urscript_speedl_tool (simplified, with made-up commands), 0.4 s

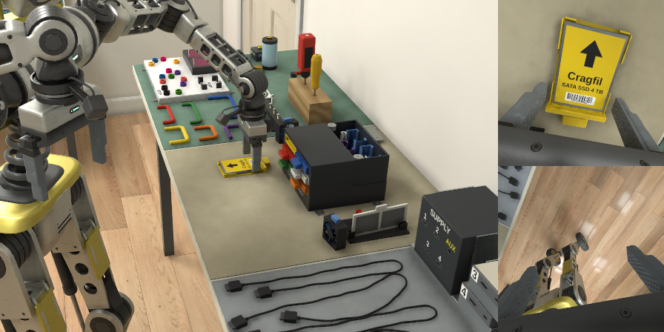R -252 518 866, 0 100 0, -51 0 -86, 110. L 14 903 1591, 0 100 1, -27 -1 96, 82. Base. Camera 931, 0 50 86, 100 -1 0

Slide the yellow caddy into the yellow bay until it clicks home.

right: speedl(in_tool([0.000, 0.000, 0.000, 0.00, 0.00, 0.00]), a=5)
right: rq_move(0)
left: speedl(in_tool([0.000, 0.000, 0.028, 0.00, 0.00, 0.00]), a=5)
left: rq_move(66)
set_base([0.000, 0.000, 0.000])
